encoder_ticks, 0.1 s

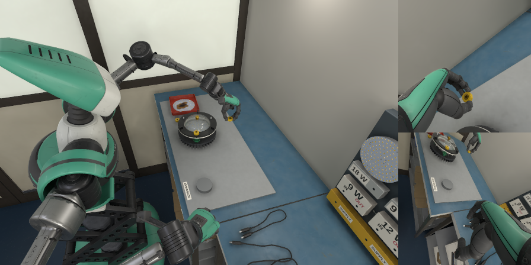R joints 100 116 -75 126 120 -68 -36, 362 -380 955, 1 0 -100, 71 70 1, 30, tips 16 16 107, 16 78 107, 6 43 74, -10 40 66, -21 39 60. L joints 129 31 -116 88 80 -59 63, 654 108 941, 0 1 -100, -100 -2 0, 17, tips 15 -29 124, 24 -61 126, 6 -61 125, -10 -41 57, -22 -41 52. Torso joints 168. Base. Camera 296 -664 1605, 19 72 -67, 96 -27 -1
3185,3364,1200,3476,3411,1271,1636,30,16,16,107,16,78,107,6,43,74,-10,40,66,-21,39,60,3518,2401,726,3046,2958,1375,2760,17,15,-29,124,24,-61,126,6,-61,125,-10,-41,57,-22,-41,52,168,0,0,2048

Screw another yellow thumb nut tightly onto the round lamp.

3186,3363,1203,3475,3412,1268,1637,30,16,15,108,16,79,108,6,43,74,-10,40,66,-21,39,60,3550,2372,710,3051,2949,1273,2933,3,16,-42,120,23,-53,123,6,-55,123,-10,-42,56,-21,-41,52,166,0,0,2048
